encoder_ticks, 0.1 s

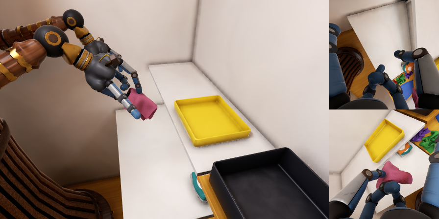R joints -16 -25 -14 132 -33 -66 -146, 507 -105 1278, 76 -7 -65, -65 7 -76, 0, tips 0 -7 177, 153 0 150, 0 13 180, 26 0 114. L joints -25 -27 21 131 13 -80 -151, 455 235 1195, 42 -12 -90, 87 35 36, 42, tips 0 52 179, 139 0 161, 0 -9 179, 26 0 113. Torso joints 818. Camera 395 -660 1615, 30 75 -59, 94 -35 3
1866,1769,1887,3553,1675,1296,392,0,0,-7,177,153,0,150,0,13,180,26,0,114,1760,1737,2283,3542,2191,1142,326,42,0,52,179,139,0,161,0,-9,179,26,0,113,818

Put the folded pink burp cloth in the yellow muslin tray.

1870,1779,1917,3568,1707,1290,354,0,0,-3,175,153,0,150,0,9,178,25,0,114,1760,1737,2283,3542,2190,1142,326,43,0,52,179,140,0,160,0,-10,179,25,0,113,818
